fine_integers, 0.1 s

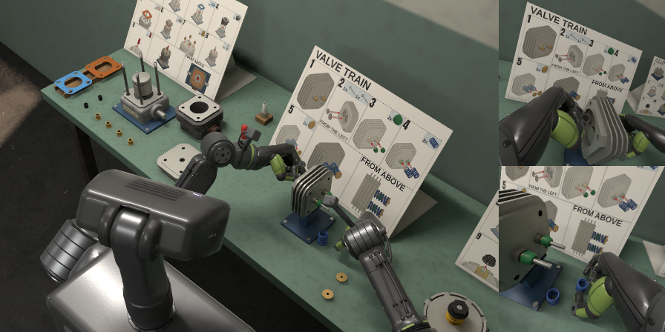R 570 -11 22, 2 43 -90, 100 -6 -1, 22, tips 17 21 106, 17 72 108, 6 43 74, -10 40 66, -21 39 59. L 576 124 116, 13 -82 -56, -99 -16 1, 0, tips 21 -44 80, 17 -48 125, 6 -44 74, -10 -40 66, -22 -39 60. Base. Camera -231 -403 1127, 53 46 -71, 65 -76 0
56990,-1054,2249,-20430,-19163,-4526,2150,1666,2122,10642,1672,7233,10770,577,4312,7396,-994,3964,6585,-2094,3878,5944,57622,12384,11596,17859,-15117,9407,0,2143,-4390,8032,1718,-4775,12451,605,-4375,7434,-993,-3996,6644,-2193,-3880,5985,0,0,0

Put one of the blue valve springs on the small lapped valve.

56958,-1138,1891,-20438,-19155,-4574,2130,1660,2118,10640,1666,7197,10762,575,4313,7407,-997,3962,6587,-2060,3883,5955,57597,12294,11586,17849,-15132,9400,0,2139,-4401,8037,1683,-4686,12416,606,-4376,7425,-988,-4023,6653,-2196,-3862,6027,1,6,-4
